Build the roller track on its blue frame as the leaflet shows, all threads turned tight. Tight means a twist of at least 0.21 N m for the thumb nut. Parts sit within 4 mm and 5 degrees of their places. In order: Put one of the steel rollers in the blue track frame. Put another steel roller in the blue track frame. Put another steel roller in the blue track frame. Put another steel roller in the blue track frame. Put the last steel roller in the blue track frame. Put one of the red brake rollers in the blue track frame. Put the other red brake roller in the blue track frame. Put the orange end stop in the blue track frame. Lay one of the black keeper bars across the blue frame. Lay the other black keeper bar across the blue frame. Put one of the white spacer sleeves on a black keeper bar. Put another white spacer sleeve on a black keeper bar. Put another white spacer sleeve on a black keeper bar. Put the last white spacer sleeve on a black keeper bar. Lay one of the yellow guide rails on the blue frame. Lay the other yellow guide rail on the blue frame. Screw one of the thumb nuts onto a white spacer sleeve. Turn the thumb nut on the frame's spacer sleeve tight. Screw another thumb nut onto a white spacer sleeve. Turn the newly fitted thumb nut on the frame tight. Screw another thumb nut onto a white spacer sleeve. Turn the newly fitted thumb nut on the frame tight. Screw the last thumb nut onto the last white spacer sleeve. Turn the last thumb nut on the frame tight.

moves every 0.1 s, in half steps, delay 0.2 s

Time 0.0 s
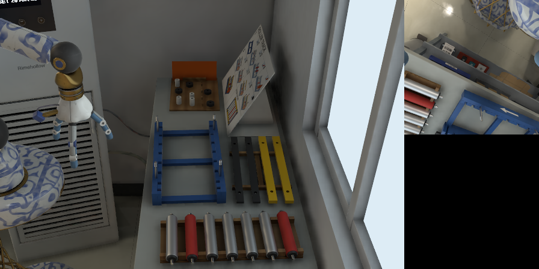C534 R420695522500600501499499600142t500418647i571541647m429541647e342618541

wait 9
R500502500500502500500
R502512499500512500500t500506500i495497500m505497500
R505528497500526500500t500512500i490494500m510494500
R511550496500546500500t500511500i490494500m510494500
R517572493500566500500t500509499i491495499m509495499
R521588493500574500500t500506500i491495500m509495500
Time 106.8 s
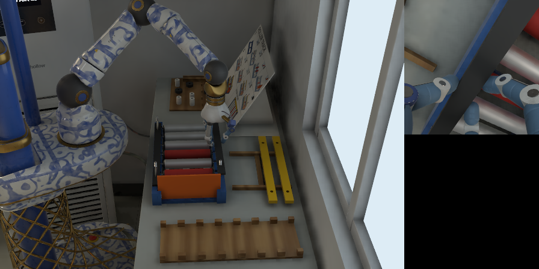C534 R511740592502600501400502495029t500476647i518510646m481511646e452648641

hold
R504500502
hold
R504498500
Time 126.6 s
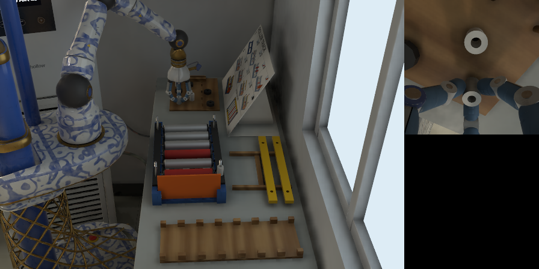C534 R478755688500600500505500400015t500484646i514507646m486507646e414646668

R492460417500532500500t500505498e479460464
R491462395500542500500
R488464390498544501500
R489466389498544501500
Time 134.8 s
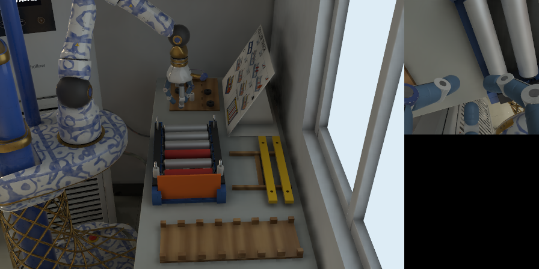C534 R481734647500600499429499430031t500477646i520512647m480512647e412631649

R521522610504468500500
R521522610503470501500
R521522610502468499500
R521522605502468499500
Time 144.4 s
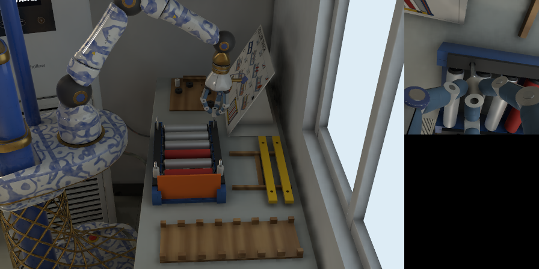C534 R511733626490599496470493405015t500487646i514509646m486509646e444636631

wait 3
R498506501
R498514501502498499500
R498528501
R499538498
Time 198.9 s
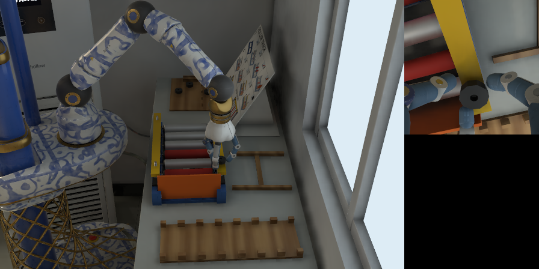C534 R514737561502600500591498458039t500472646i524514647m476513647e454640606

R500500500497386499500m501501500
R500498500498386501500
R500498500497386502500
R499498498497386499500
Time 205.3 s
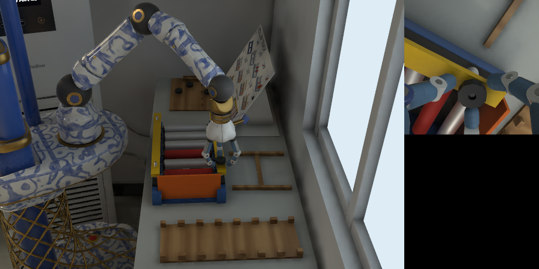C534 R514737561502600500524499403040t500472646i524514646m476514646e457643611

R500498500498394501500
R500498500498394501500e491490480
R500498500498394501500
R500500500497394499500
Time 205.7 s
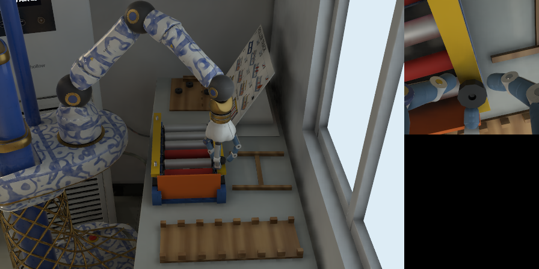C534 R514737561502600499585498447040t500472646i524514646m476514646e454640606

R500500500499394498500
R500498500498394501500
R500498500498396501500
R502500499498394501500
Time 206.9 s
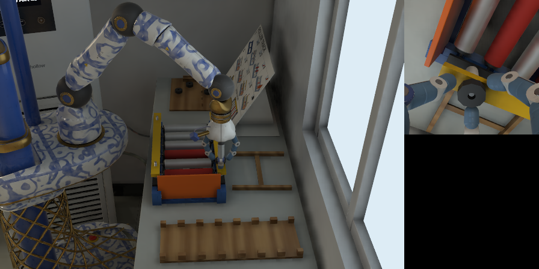C534 R514737560502600499485501599040t500472646i524514646m476514646e448636592

hold
R499500498500500500500
hold
R500500500t500502500i498499500m502499500
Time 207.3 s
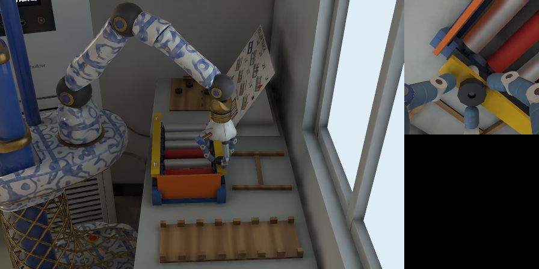C534 R514737561502600499474501597040t500472646i524514646m476514646e447636591

R500502500500502500500t500508500i493496500m507496500
Rt500504500i498499500m503498500
R500502500500506500500t500504499i495497498m506497498
R500500500500510500500t500507497i490494496m510494496
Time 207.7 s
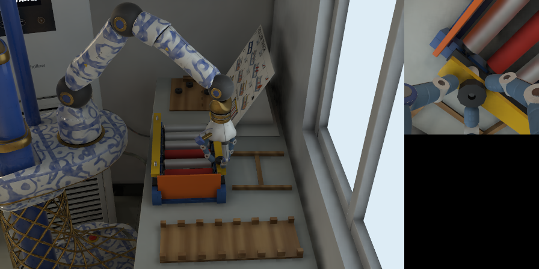C534 R514737561502600499475501597030t500478646i520512646m480512647e447636591

R500500500500520500500t500508497i489493495m511493495
R500498500502536499500
R500498500502568499500i490495496
R500500500502596499500
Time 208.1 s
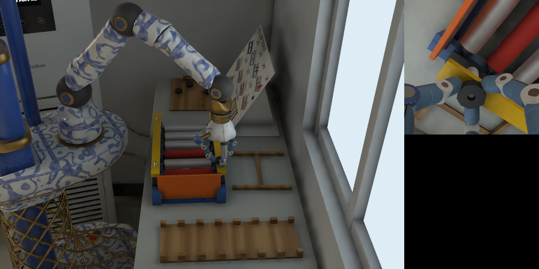C534 R514737561502600499490501599026t500479645i519510646m482511646e448636592

R500500500503610501500i489496496
R500500500503614501500
R500500500503614501500
R500500500502614499500
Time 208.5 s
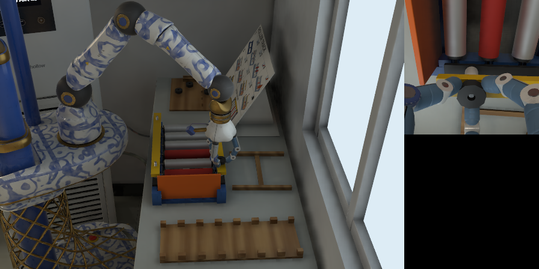C534 R514737561502600499560499580026t500479645i519510646m482511646e450637596

R500500500502614499500e512508530
R500500500502614499500
R500500500503614501500
R499500498503614501500
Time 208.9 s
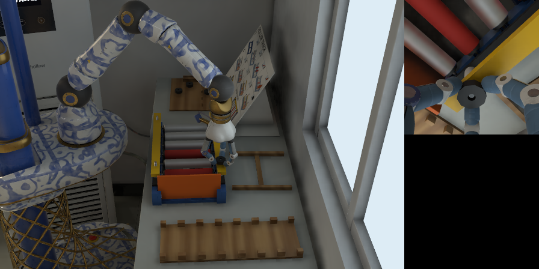C534 R514737561502600499599498510026t500479645i519510646m482511646e452638602

R499500498502614499500
R497500499502614499500
R498500501502614499500e516516532
R498502501503614501500
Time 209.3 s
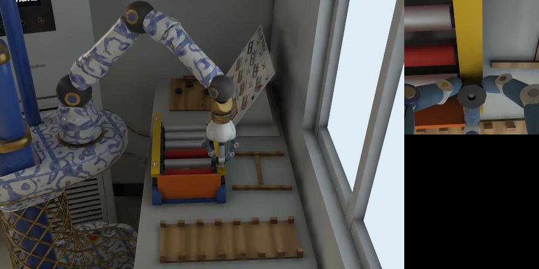C534 R514737561502600499568498427026t500480645i519510646m482511646e455640607

R498502501503614501500
R497502499503616501500
R497502499502616499500
R498502501502614499500i488496495m507493497
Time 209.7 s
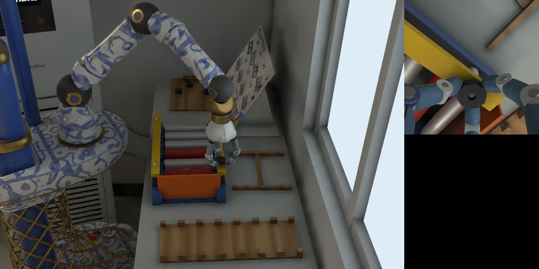C534 R514737560502600500502500400026t500479646i519510646m483511645e458644613

R498502501503614501500e518526531
R498502501503614501500
R498502501501614502500
R498502501503614501500
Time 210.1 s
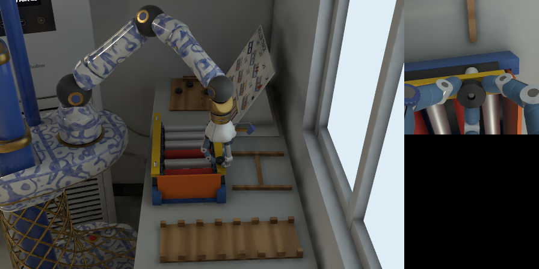C534 R514737560502600499428501431026t500479646i519510646m482510646e461649619

R498502501503614501500
R498502501503606501500
R498502501501568502500
R498502501500526500500
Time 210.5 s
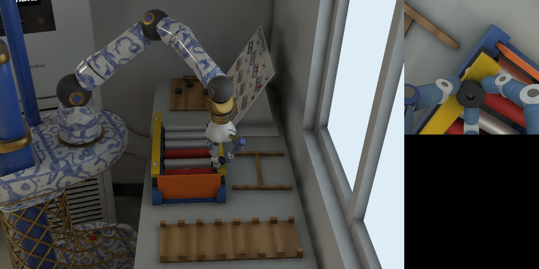C534 R514737560502600500401502510026t500479646i518510646m482510646e464654623

hold
R498502501500500500500
Rt500506498i492497497m506496497
R500502500501498502500t500502499i497499499m502499499
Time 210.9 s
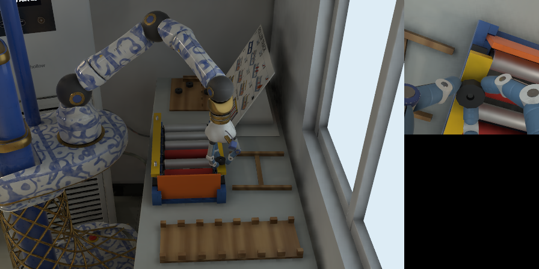C534 R514737560502600499401503516026t500478646i518510646m482510646e465654624

R500502500500492500500t500499500i501500500m499500500
R498502501500482500500t500499500i501501500m499501500e501502502
R498502501498466501500t500498500i502501500m499501500
R500502500498434501500t500498500i502501500m498501500
R500500500498404501500t500497500i503501500m497502500
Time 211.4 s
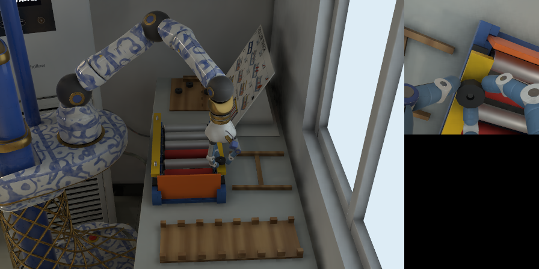C534 R514737560502600499400502503029t500476646i519511646m481510646e465654624

R500500500499388498500i503501500
R500500500499384498500t500500499i503501500m497502500
R500500500497386499500m499501500
R502498499497386499500t500501500e487480477
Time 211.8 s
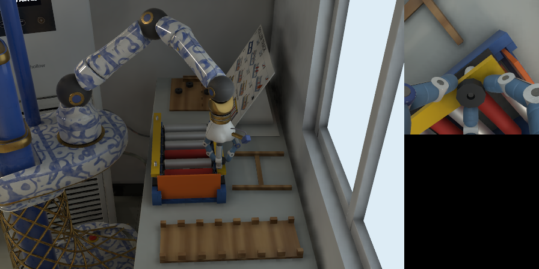C534 R514737561502600499418501443034t500473646i521512645m478512646e461649619

R501498502498384501500
R500498500498384501500t500499501
R500500500497386499500i500501501m499501501
R500500500497386499500
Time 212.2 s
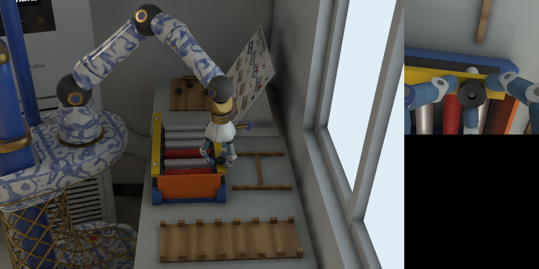C534 R514737561502600499498499400036t500474646i523512646m477512646e458644614

R500498500498386501500
R501500497498386501500t500498500
R502500499498386501500
R500500500498392501500t500499500
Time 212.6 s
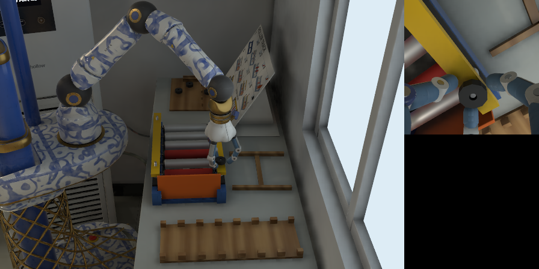C534 R514737560502600499572498430038t500473646i523513646m476513647e455641608

R500498500500432500500e494494490
R500498500500474500500i501500500
R501500502
R500500500500500500500
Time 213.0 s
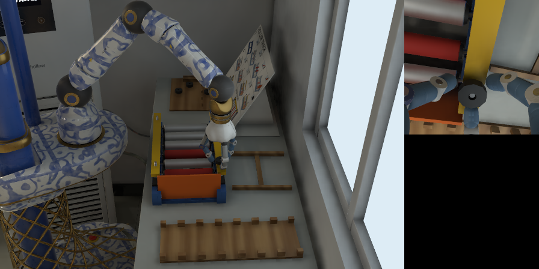C534 R514737560502600499597498474038t500472646i523513646m476513647e454639605

R499500498
hold
hold
hold
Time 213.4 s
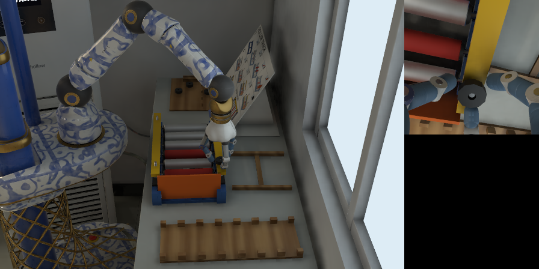C534 R514737560502600499597498475039t500472646i524513646m476513647e454639605

Rt500505500i495498500m505498500
R501498502500502500500t500510500i491495500m509495500
R501498502500506500500t500502500i496498499m504498499
R500500500500510500500t500501500i499499500m501500500
R500500500500520500500t500502499i496498498m505497498
R500500500500536500500t500507498i492496497m509495497
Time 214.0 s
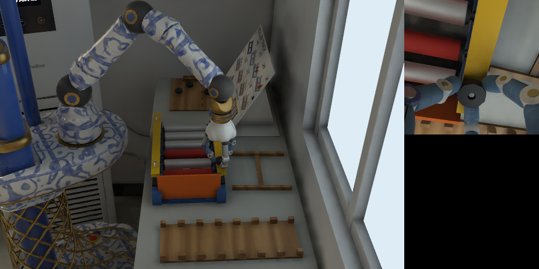C534 R514737561502600499596498472029t500477647i519511647m480511647e454639605

R500500500502566499500t500509496i488493494m513492494
R498500501502592499500i489494495m511492494
R498500501503604501500t500508497
R498500501503606501500m510492495
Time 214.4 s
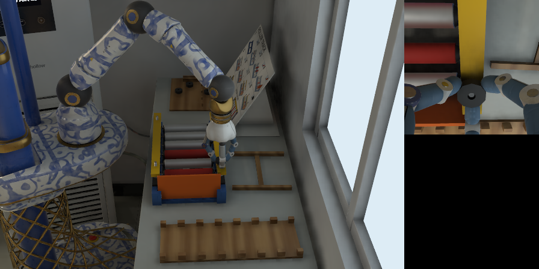C534 R514737560502600499580498440026t500479646i518510646m482511647e455641608

R498500501502608499500
R499500503502608499500e515518531
R500500500503608501500
R500500500503608501500
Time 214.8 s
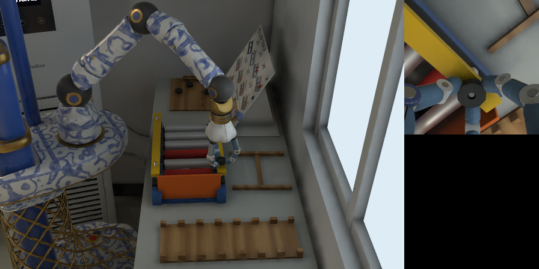C534 R514737560502600499506499400026t500479646i519510646m483512646e458644613

R498500501502608499500
R498500501500608500500
R500500500501606502500
R500502500503606501500i488496495m509492495e519530526
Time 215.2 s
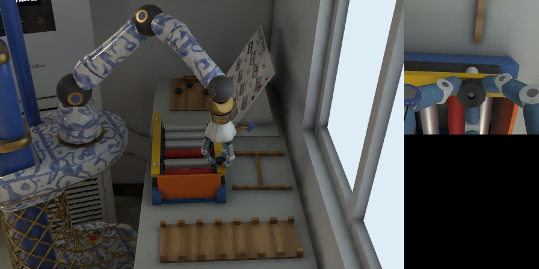C534 R514737560502600499442501418026t500479646i519509646m483511646e461648618

R500502500502608499500
R500500500502608499500
R500502500503608501500
R500502500503600501500i490496496m507490496
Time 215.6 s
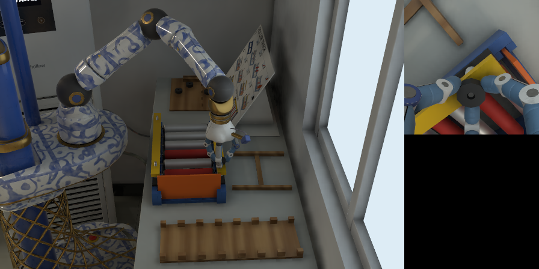C534 R514737561502600499402502482026t500479646i518509646m484513646e464653623

R500500500501564502500
R500500500500526500500
hold
hold
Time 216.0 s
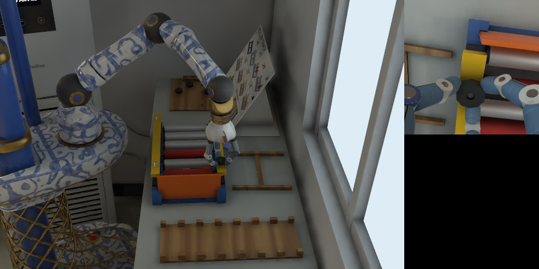C534 R514737561502600500408502539025t500479646i517510646m483511646e466656625

R500502500500496500500t500507497i493496497m506493496
R500502500500494500500t500502499i498499499m502497499
R500502500498484501500t500499500i501500500m500501500
R500500500498468501500t500499500i501501500m499501500
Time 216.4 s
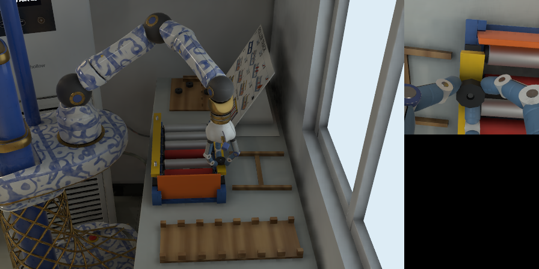C534 R514737561502600500407502538025t500478646i517510646m482511646e466656625

R500500500500438500500t500498500i502501500m498502500e493490492
R500500500500410500500t500498500i502501500
R500500500497396499500t500496500i504501500m496503501
R503500501497394499500
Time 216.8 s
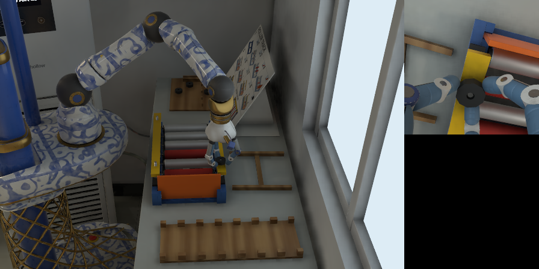C534 R514737561502600500400502497031t500475647i519514646m481512646e465654623

R503500501497394499500i504497500
R502500499499392498500i503499500m498501500
R500498500500392500500e487478477
R499498498498394501500
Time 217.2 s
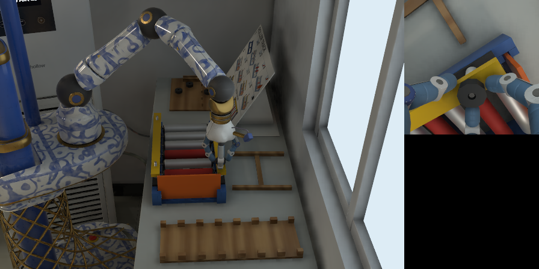C534 R514737561502600499424501435037t500472647i522514646m478514647e461648619

R500500500497394499500
R500498500499394498500
R500498500498394501500m500499500
R500500500498394501500
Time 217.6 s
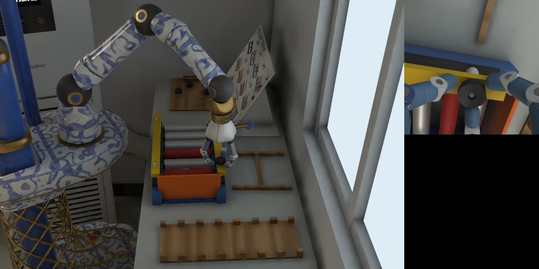C534 R514737561502600499500499400039t500473647i524513646m477515647e458644613

R500500500497394499500i500501501
R499498498497394499500e488488479
R502498499497394499500m501502500
R503500501498394501500
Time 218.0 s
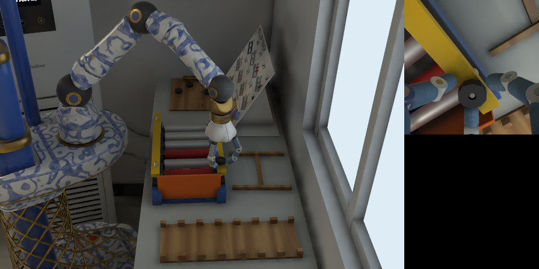C534 R514737561502600499562498422039t500473647i524514646m475511647e455641608

R500498500498394501500
R499498498498400501500
R500500500500436500500
R500500500500476500500
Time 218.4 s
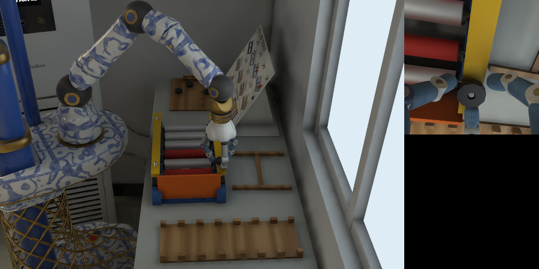C534 R514737561502600499599498487039t500472647i524514647m476514647e453639603

hold
hold
Rt500506500i495497500m505497500
R498500501500502500500t500510500
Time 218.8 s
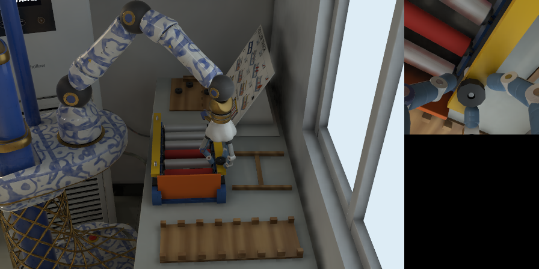C534 R514737561502600499600498506039t500473647i524514647m476514647e452638602

R498498501500506500500t500505500i495497500m505497500
R500498500500510500500t500500499i495497500m505497500
R502500499500520500500t500503499i498499499m502499499
R500500500502536499500t500513495i488493493m513492493
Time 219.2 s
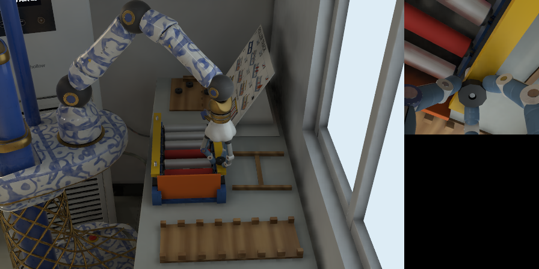C534 R514737561502600499600498502029t500478647i519511647m481511647e452638603

R500500500502564499500t500522491i477488486m522486486
R500500500503588501500i476488486m522485486
R500498500503602501500t500517492i478490488m520486488e514514529
R500500500502604499500t500519490i475489485m522483485
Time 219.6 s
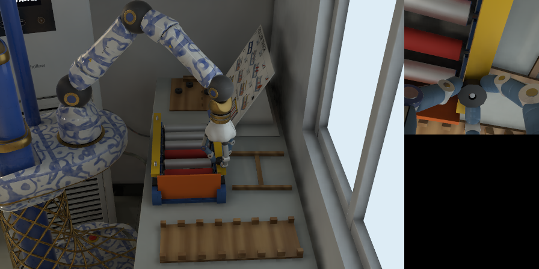C534 R514737561502600500592498461024t500481646i518509646m483512646e454639605

R500500500500604500500t500518491i476490487m520484487
R500500500502604499500t500517492i477491488m519484488
R499500498502604499500i477492488
R499500498503604501500
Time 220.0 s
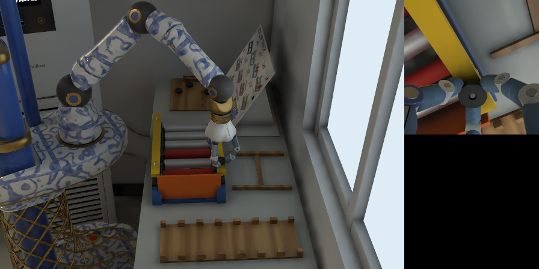C534 R514737561502600499540499409024t500481646i519508646m483512646e456642611

R499500498503604501500t500518491i475492486m519483487
R499500498502604499500t500520489i471491483m521481484e517520530
R499500498500606500500t500522488i469491481m523479482
R499500498501602502500t500524487i466492480m523477481
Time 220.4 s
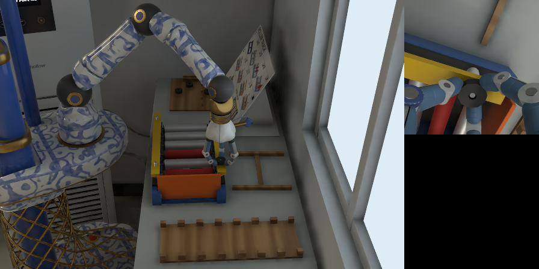C534 R514737561502600500459501409024t500481646i520506646m485513646e460646616

R497500499501578502500m522475481
R497500499500552500500i465496480m521474481
R500500500500490500500i464498480m520472481
R499498498500472500500
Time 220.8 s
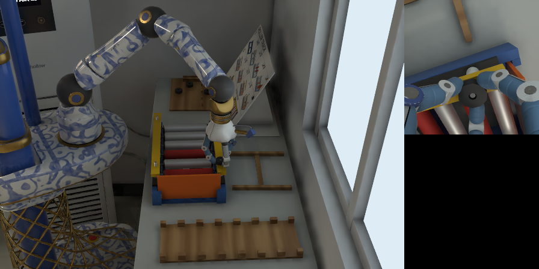C534 R514737561502600499422501437024t500482646i521503645m487515645e462649620

Rt501523487i464498480m519471481
hold
hold
Rt501517491i474494486m520482486
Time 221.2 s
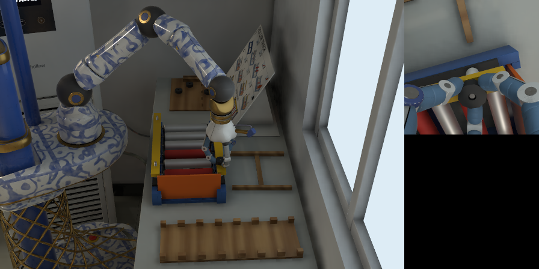C534 R514737561502600500431501428024t500481646i520505646m485514646e462649619

Rt500505498i492499497m505493497
Rt500499500i500501500m499500500
R498500501t500499500i501501500m499500500
Rt500499500i501502500m498500500
Rt500498500i501502500m498500500
Rt500493500i504505500m493502500
Rt500492499i505508500m493501500
Rt500495500i503507501
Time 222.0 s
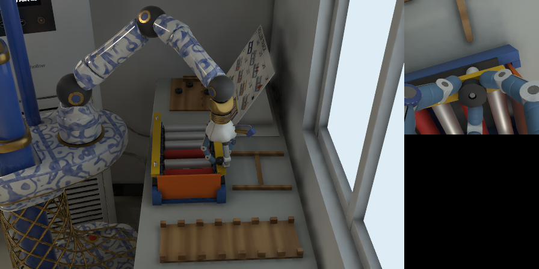C534 R514737561502600500431501428030t500478647i523507646m482515646e461648619

Ri500504500m497499500
R500496500
R499482503i499501500
R499466514500496500500
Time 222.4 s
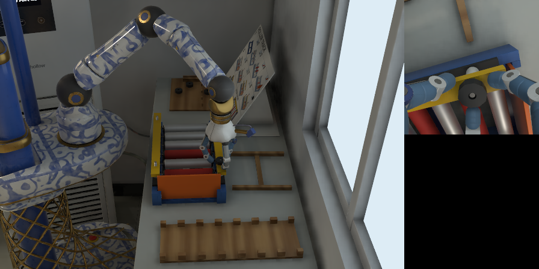C534 R514737561502600500431501428042t500471647i526514646m476515646e461648619

R499456547500476500500
R496454578500458500500
R494462598500450500500
R494474607500448500500e450470545
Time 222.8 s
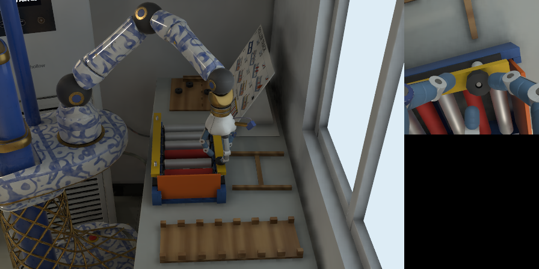C534 R514729570502600500443501418042t500471647i525515646m476515646e455643623

R495486611499446503500
R495496611499448503500
R494502610501452502500
R494508610501454502500
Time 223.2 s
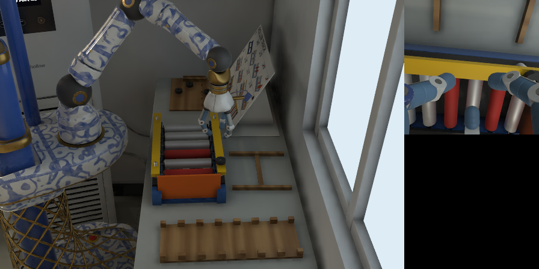C534 R513725590502600500473500404042t500471647i525515646m476515646e445637632

R494512610500450500500
R495516611502444499500
R494516610502442499500
R495518609501444502500
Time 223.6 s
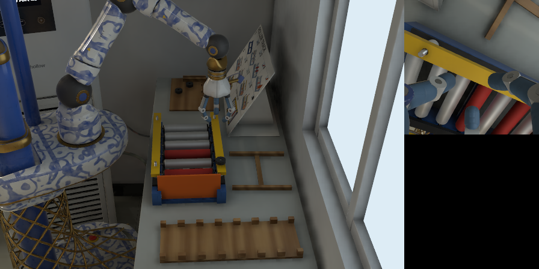C534 R512728616502600500514500401042t500471647i525515646m476515646e438635637

R494520610501446502500
R494522610501448502500e492512534
R493522608502448499500
R494522610502448499500
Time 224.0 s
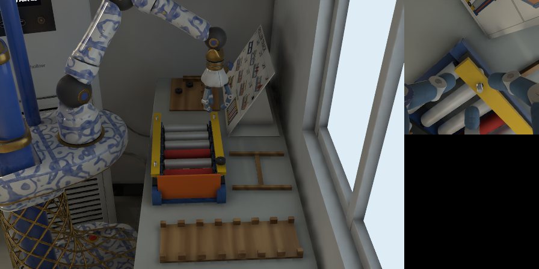C534 R511731636501600500547500412042t500471647i525515646m476515646e436636643

R494522607500450500500
R495520609500450500500
R495522609503448501500
R494522607503448501500
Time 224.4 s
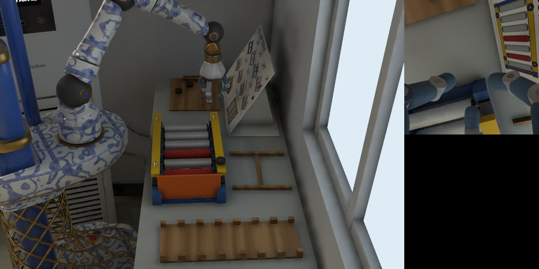C534 R509736661500600500579499439042t500471647i525515646m476515646e436641650

R493522608502448499500
R494522610502448499500
R494522607500448500500
R495522604501450502500
